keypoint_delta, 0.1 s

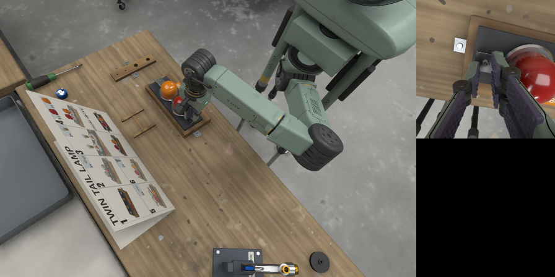R 38 780 449, 0 100 0, -77 0 63, 14. Camera 1714, 10 90 42, 99 -11 0

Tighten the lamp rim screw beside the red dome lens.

R499501501499500505501500494
